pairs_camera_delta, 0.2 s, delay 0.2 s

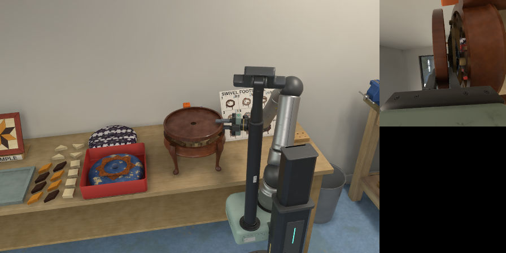R 148 -14 1855, -99 -4 15, 5 84 53, 24. Base. Camera 1224, -5 -84 -53

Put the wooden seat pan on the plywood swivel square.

position x=+1 y=+15 z=+9 rotation rx=+0.1 ry=-1.1 rz=+1.0 grip=-24 | base forward=+0 left=+0 turn_left=+0.0
